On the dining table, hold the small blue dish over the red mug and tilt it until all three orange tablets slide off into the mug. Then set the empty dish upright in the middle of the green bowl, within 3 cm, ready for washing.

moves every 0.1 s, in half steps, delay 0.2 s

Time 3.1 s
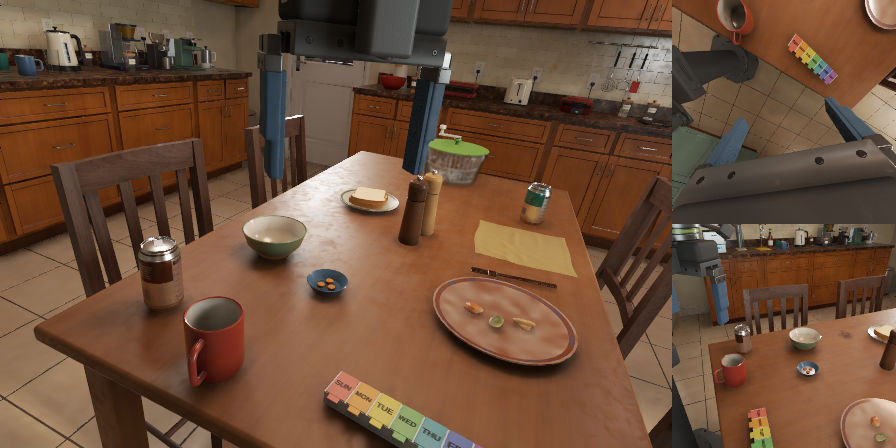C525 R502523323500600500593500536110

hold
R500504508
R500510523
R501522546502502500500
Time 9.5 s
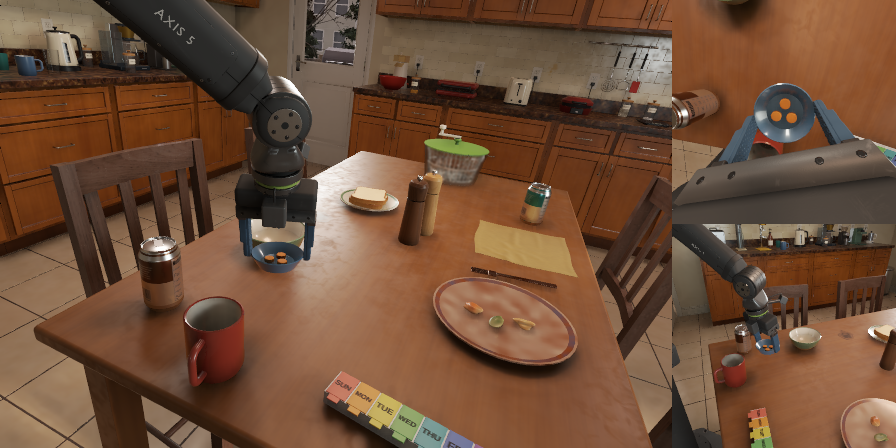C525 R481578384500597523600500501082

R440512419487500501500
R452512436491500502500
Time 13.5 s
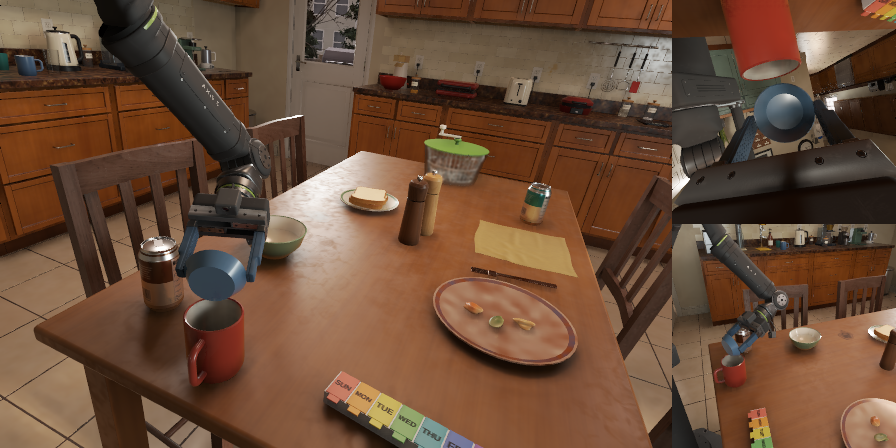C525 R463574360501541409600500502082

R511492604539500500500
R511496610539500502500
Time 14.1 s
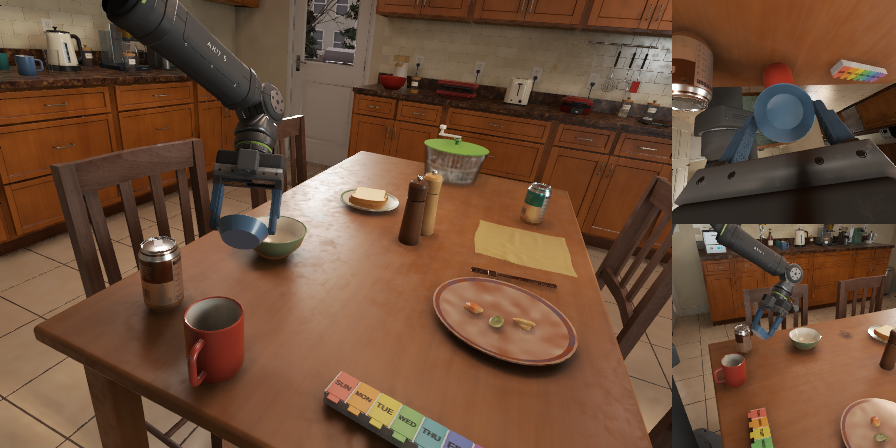C525 R466571390501573432600500502082

R511520618537500499500
R511524618537500501500
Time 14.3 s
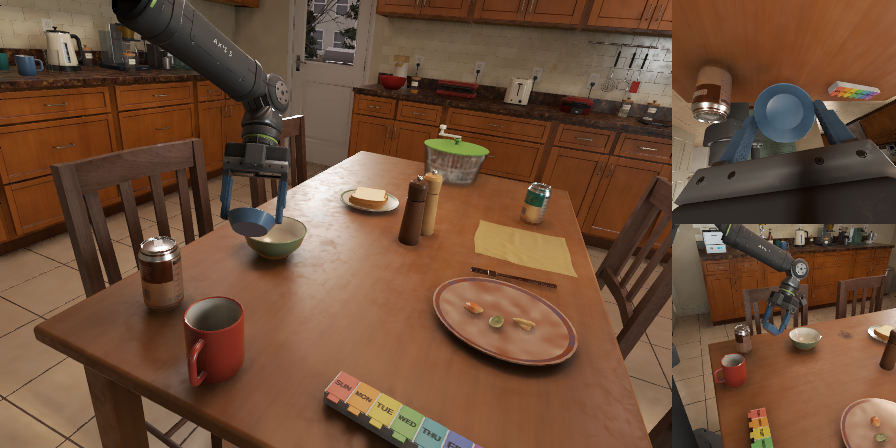C525 R467572402501581442600500502082

R510528614537500501500
R511532610539500500500
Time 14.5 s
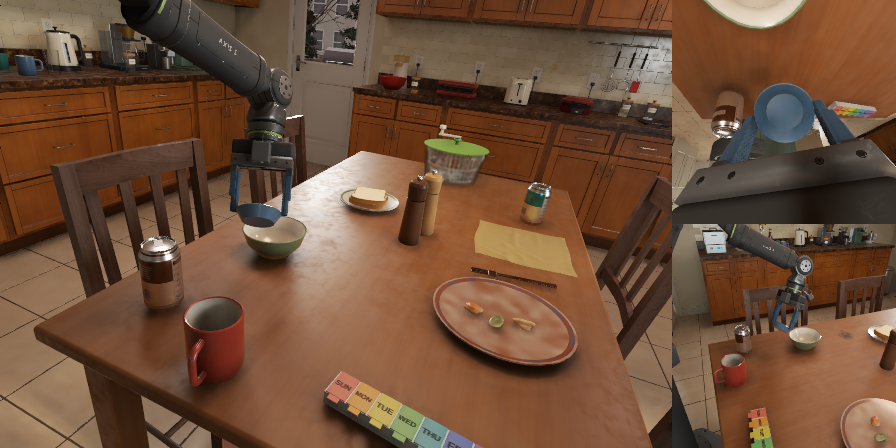C525 R468574414501588453600500502082

R510538598539500500500
R509540585537500501500
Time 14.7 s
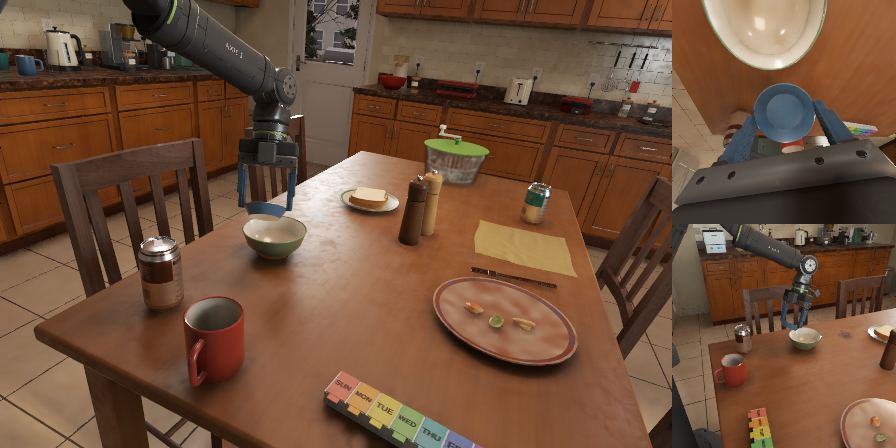C525 R470577429501595468600500502082

R507538568533500500500
R505532547527500501500
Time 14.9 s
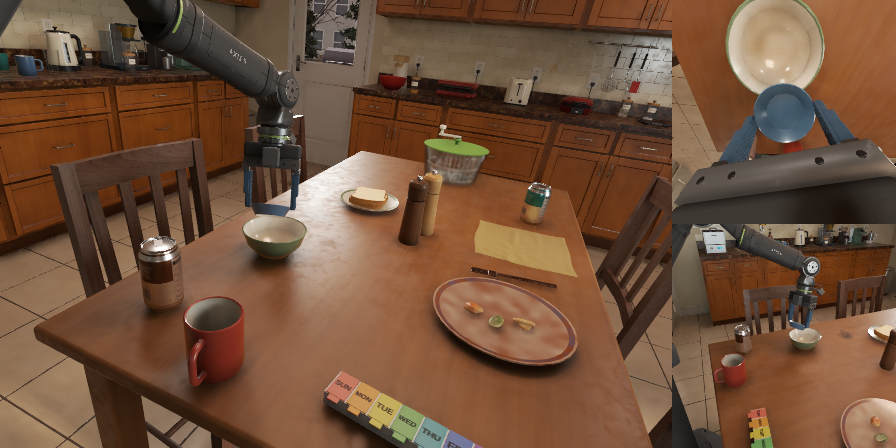C525 R470580436501597478600500502082

R503524528520500501500
R502518515512502501500
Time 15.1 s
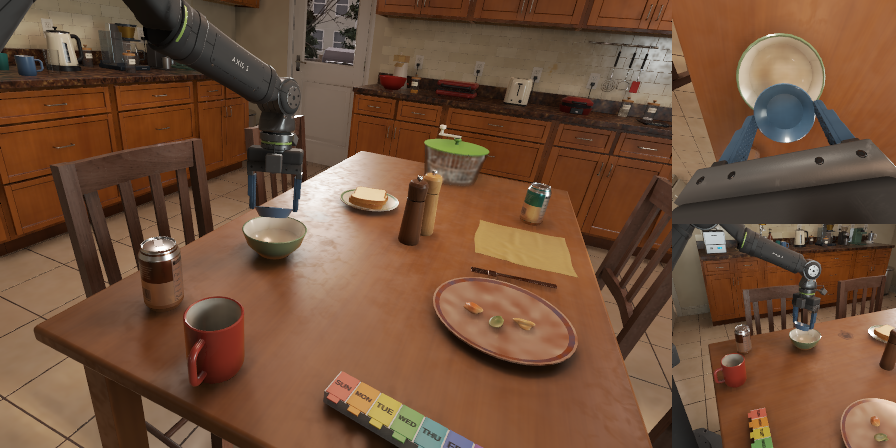C525 R471585445500600492600500502082

R500508506506500500500
hold
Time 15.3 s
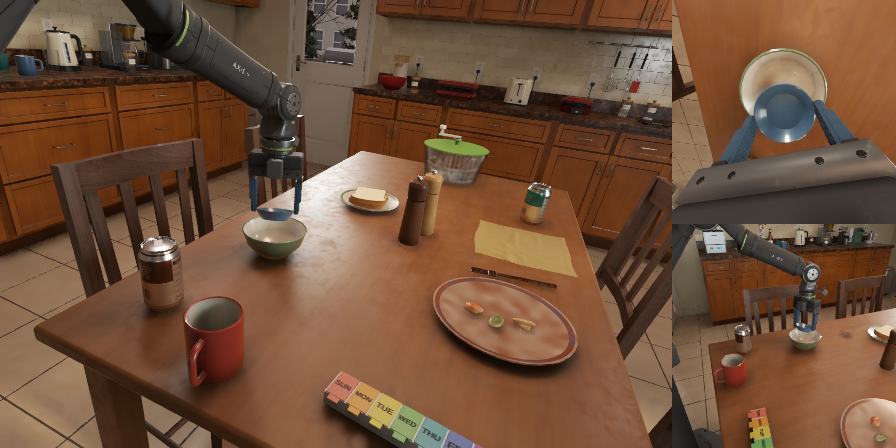C525 R472587448500600498600500502082

hold
hold
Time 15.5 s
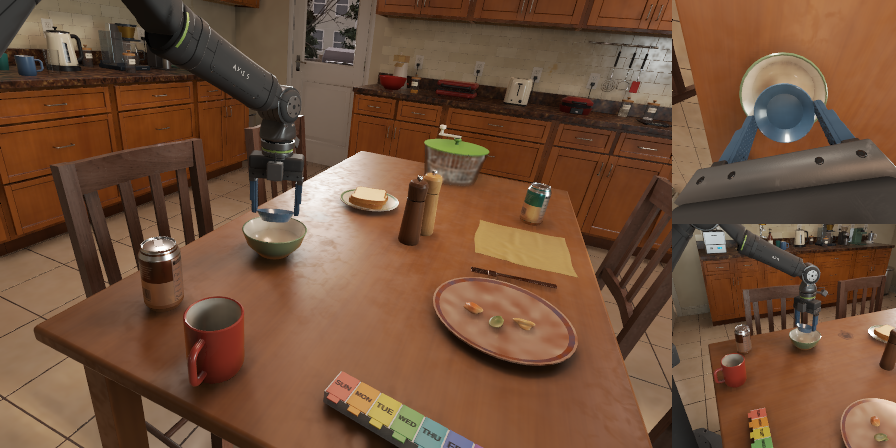C525 R472588448500600500600500502082

R500512500
R500524500
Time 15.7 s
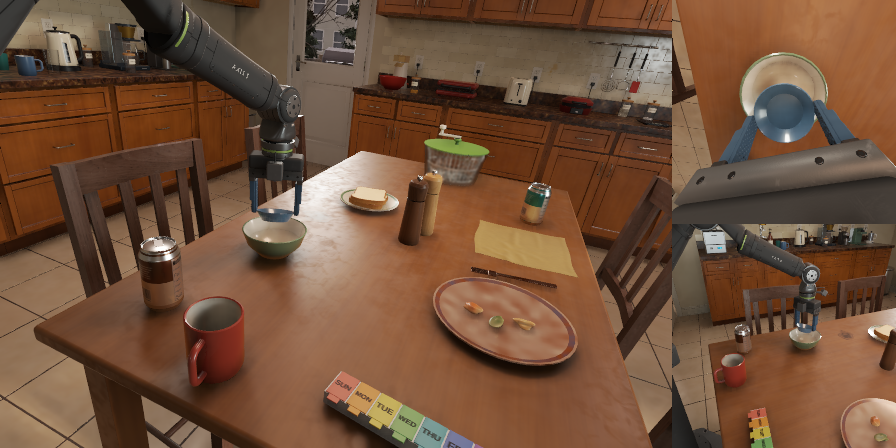C525 R472588448500600500600500502082

R500542500
R500552500
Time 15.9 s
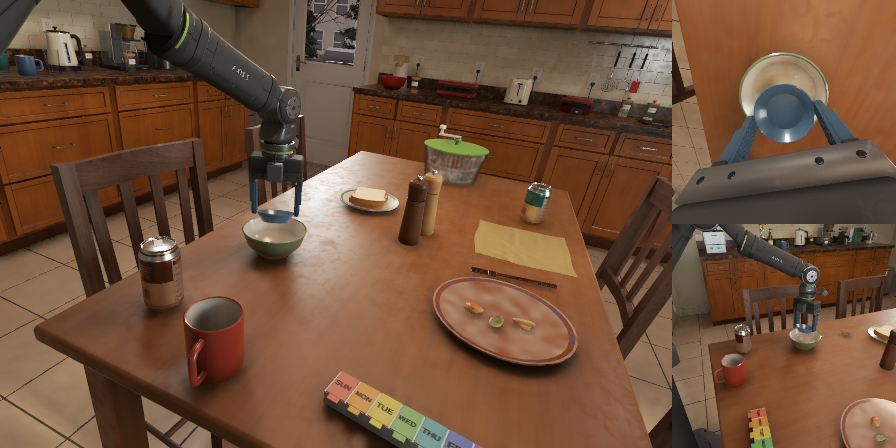C525 R472589448500600500600500502082

R500556500
R500548500
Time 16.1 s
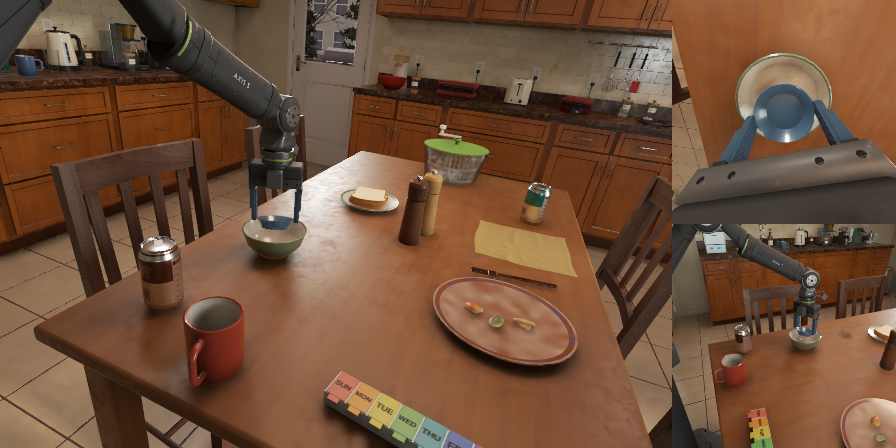C525 R472594448500600500600500502082

R500534500
R500526500
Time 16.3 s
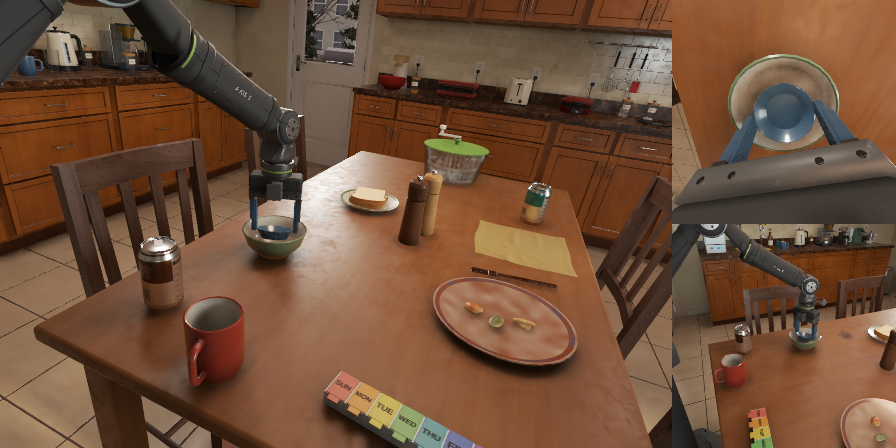C525 R472600448500600500600500502082

R500516500
R500512500
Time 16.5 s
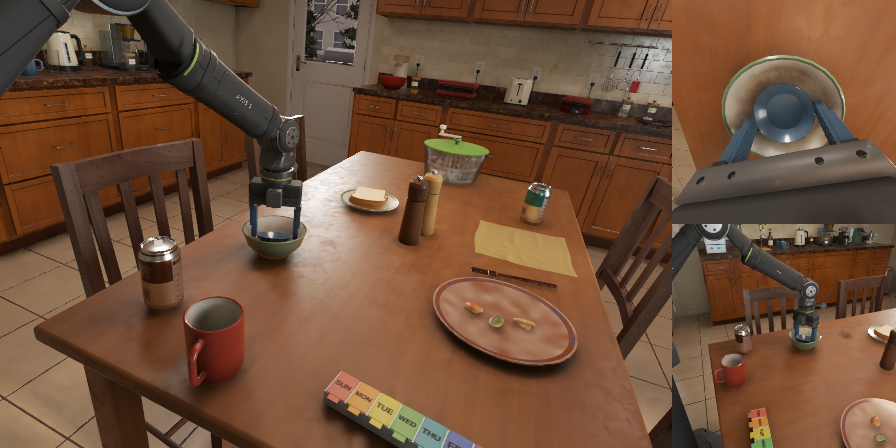C525 R472603448500600500600500502082

R500506500
hold
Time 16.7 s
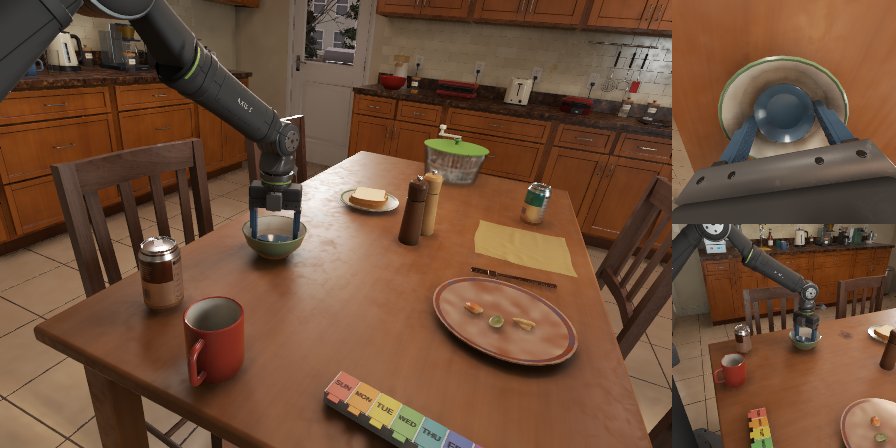C525 R472605448500600500600500502082

hold
R500500500500500500510
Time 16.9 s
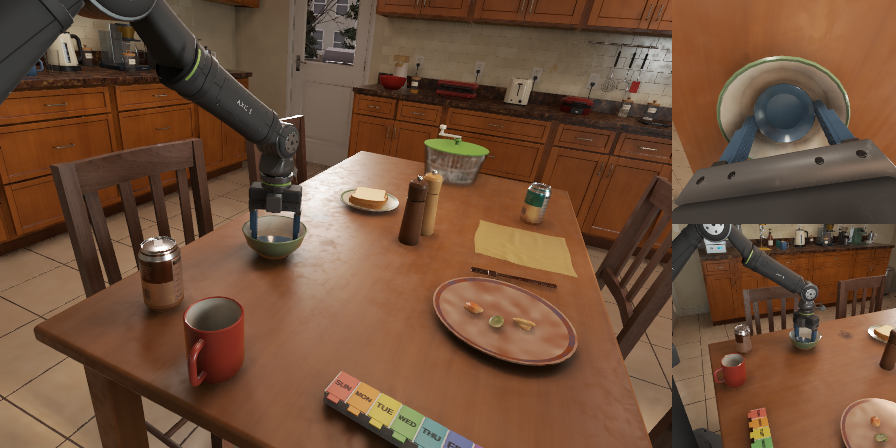C525 R472605448500600500600500502082

R500500500500500500505
hold
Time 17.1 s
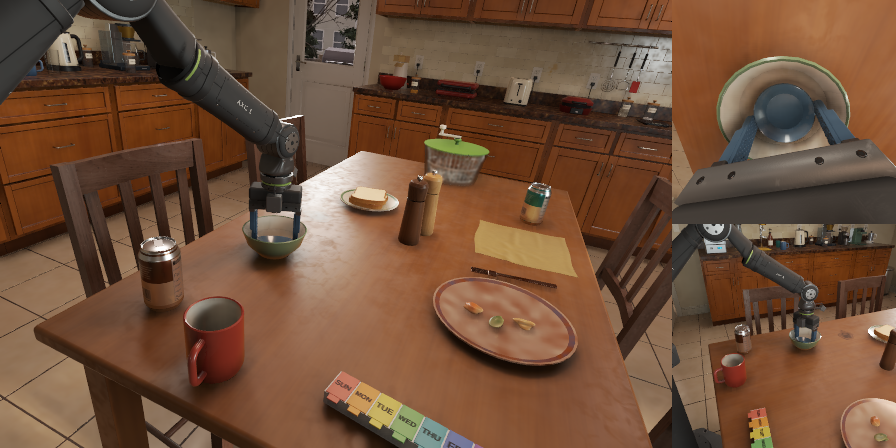C525 R472605448500600500600500502082

hold
hold
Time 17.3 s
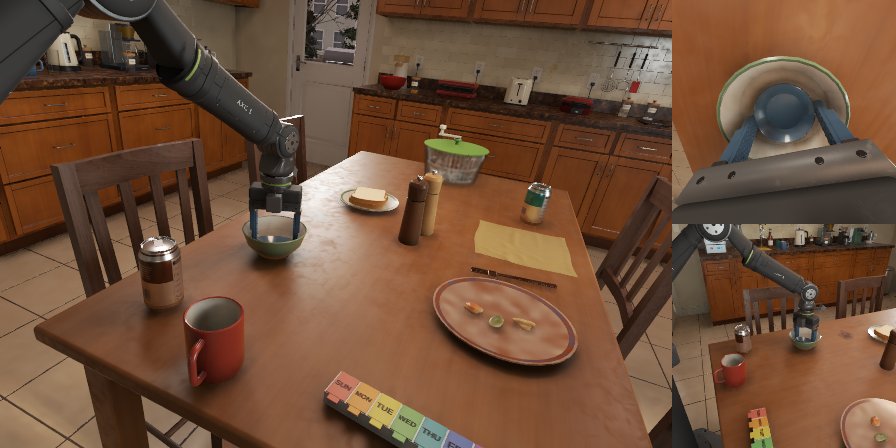C525 R472605448500600500600500502082

hold
hold
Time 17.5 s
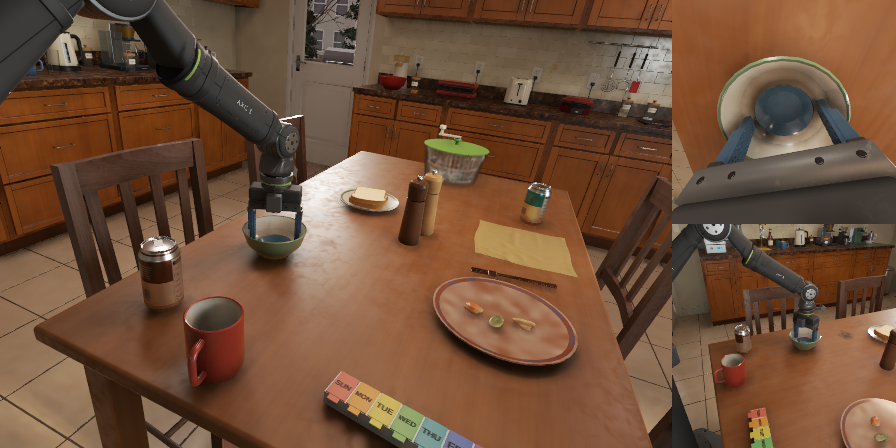C525 R472605448500600500600500502089

hold
R500498500
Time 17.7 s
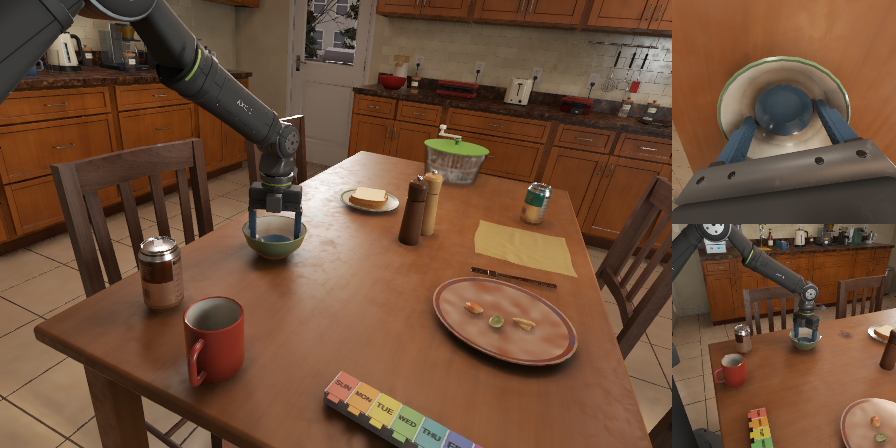C525 R472605448500600500600500502087

R500490500
R500476500
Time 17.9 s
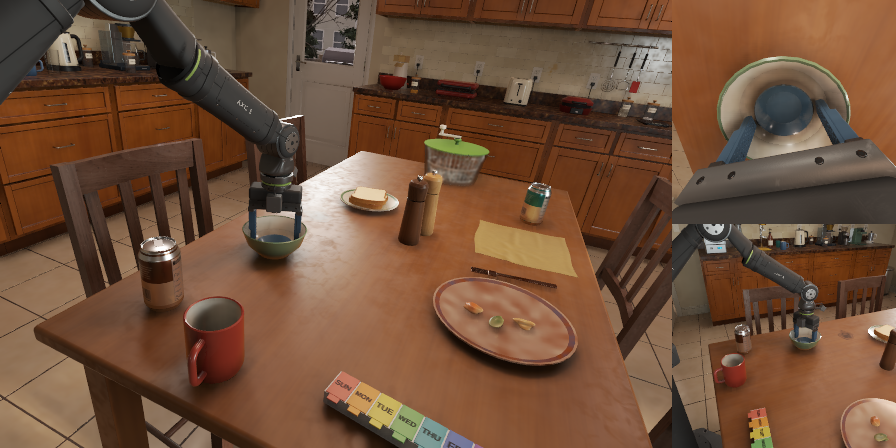C525 R472605448500600500600500502087

R500454500
R500430500
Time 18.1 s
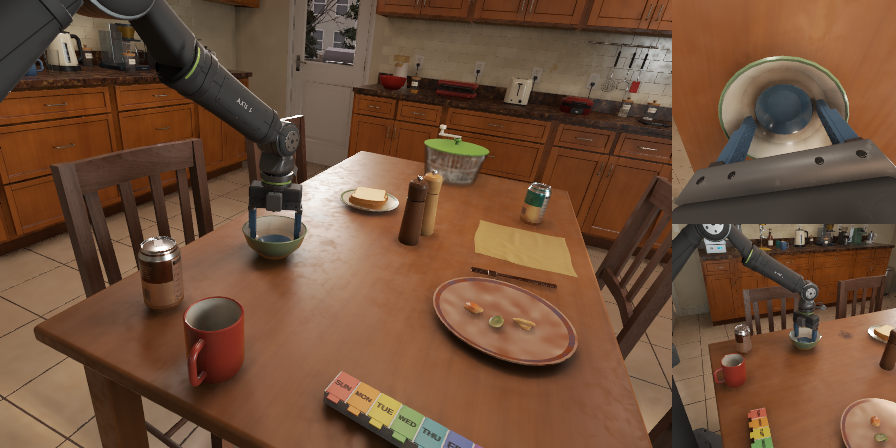C525 R472605448500600500600500502087

R500412500
R500404502
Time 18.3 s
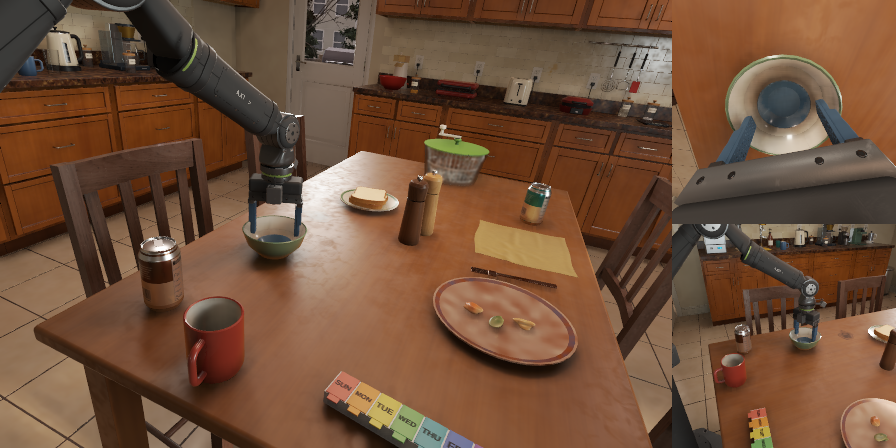C525 R472598448500600500600500502087

R500408500
R500418500
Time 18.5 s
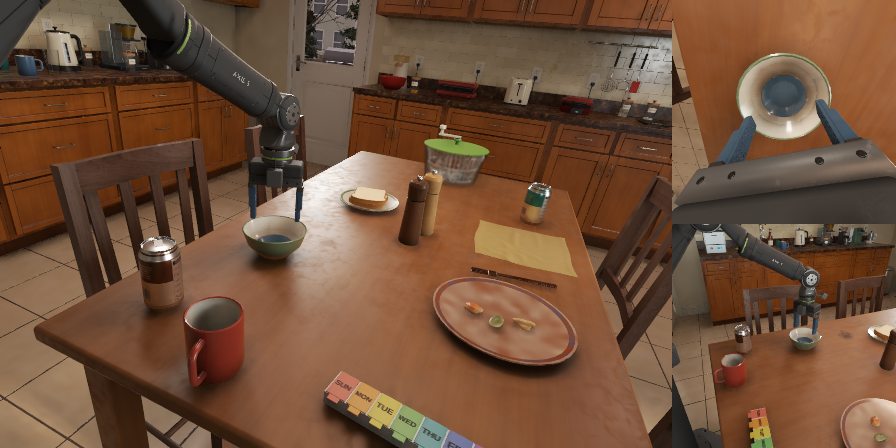C525 R472589448500600500600500502087

R500444500
R500464500
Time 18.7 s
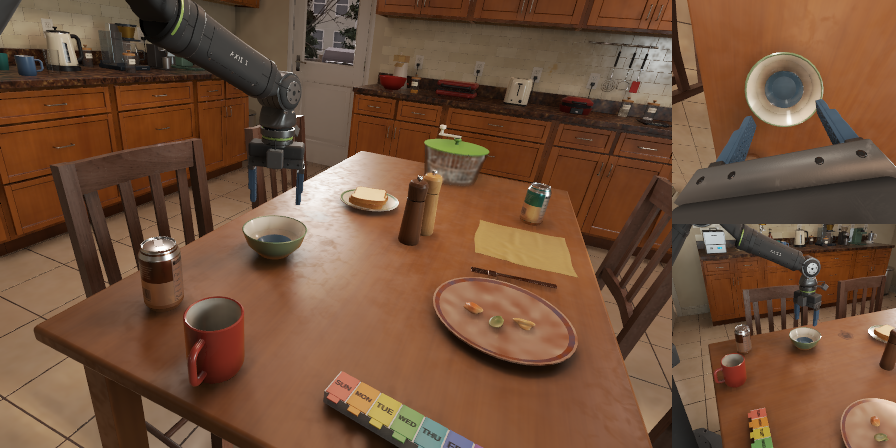C525 R472579448500600500600500502087

R500484500
hold
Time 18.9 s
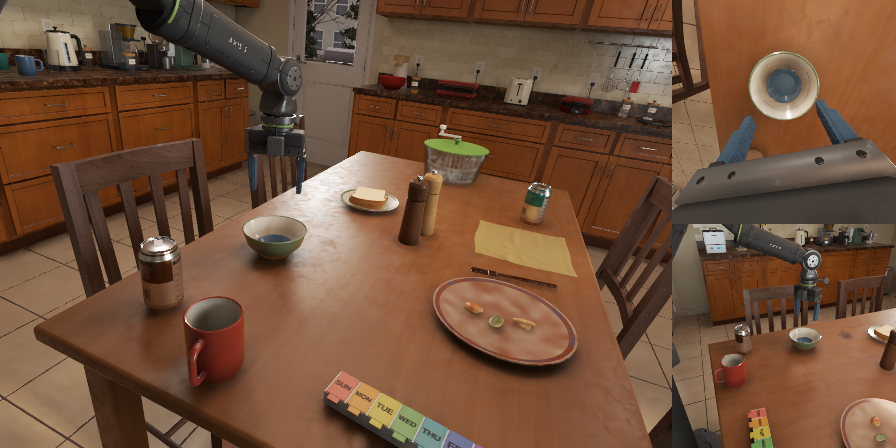C525 R472575448500600500600500502087

hold
hold
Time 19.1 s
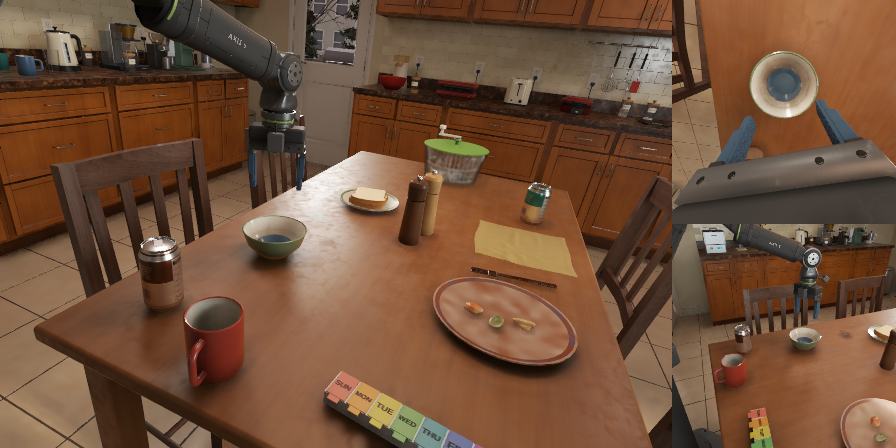C525 R472573448500600500600500502087

hold
hold
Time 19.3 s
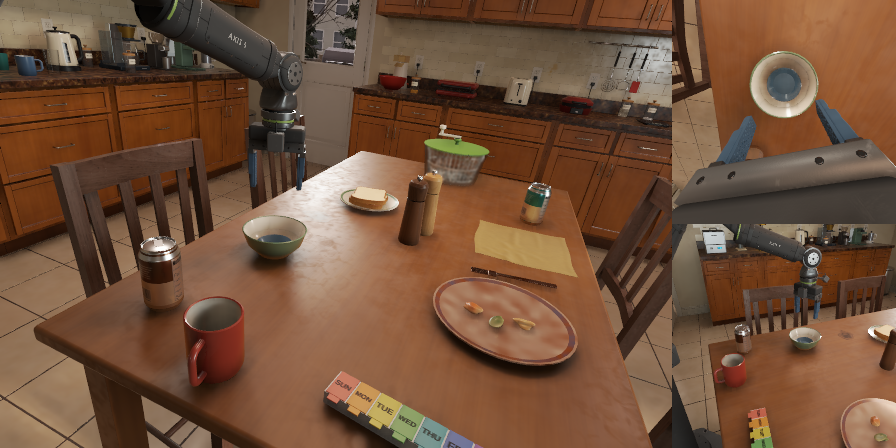C525 R472573448500600500600500502087

hold
hold
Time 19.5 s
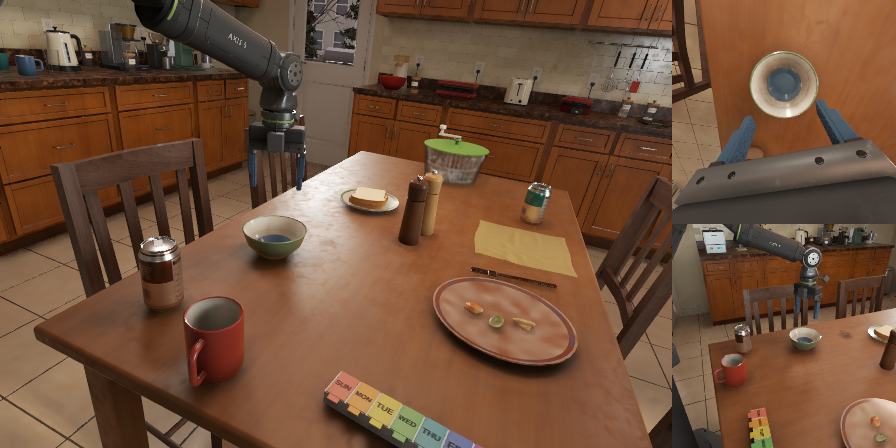C525 R472573448500600500600500502087

hold
hold
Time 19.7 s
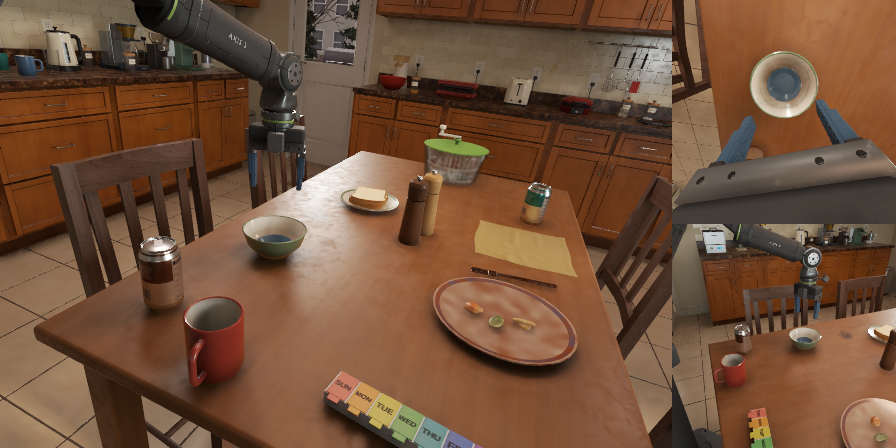C525 R472573448500600500600500502087

hold
hold
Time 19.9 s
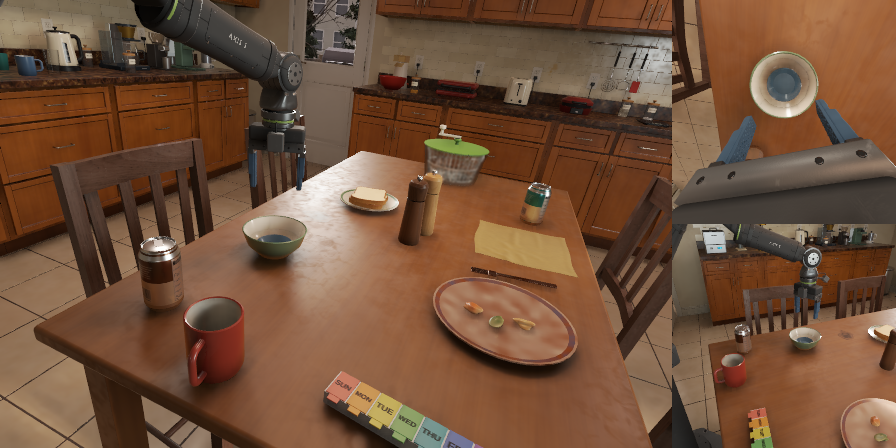C525 R472573448500600500600500502087

hold
hold
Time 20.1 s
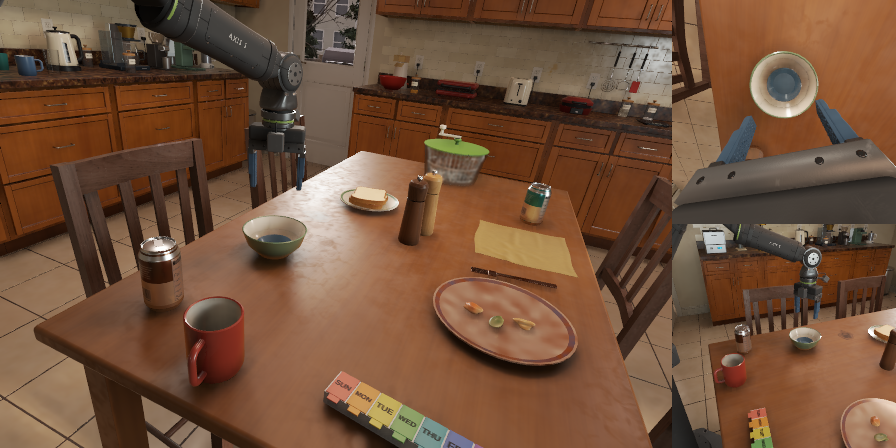C525 R472573448500600500600500502087

hold
hold
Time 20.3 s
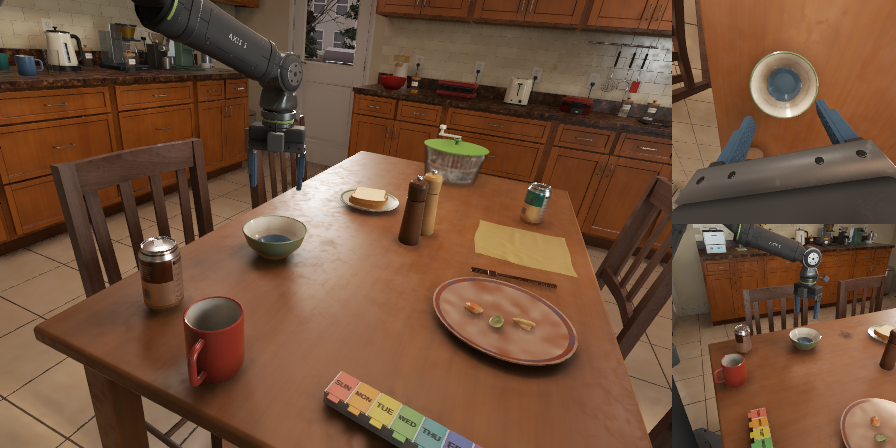C525 R472573448500600500600500502087

hold
hold
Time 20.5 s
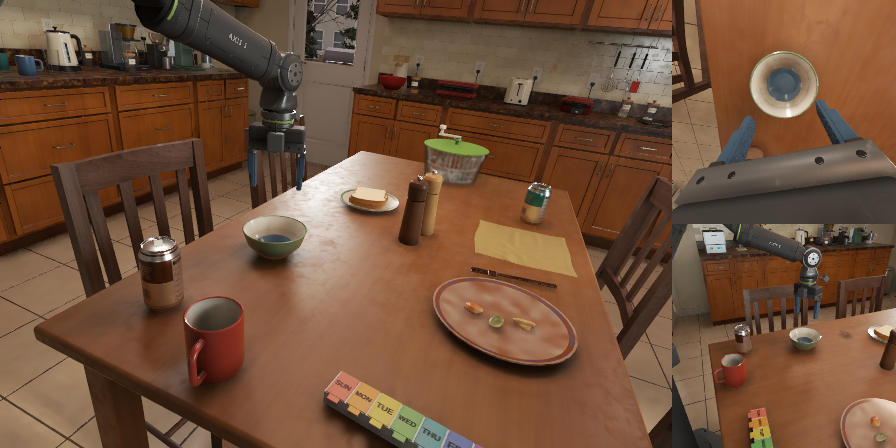C525 R472573448500600500600500502087

done
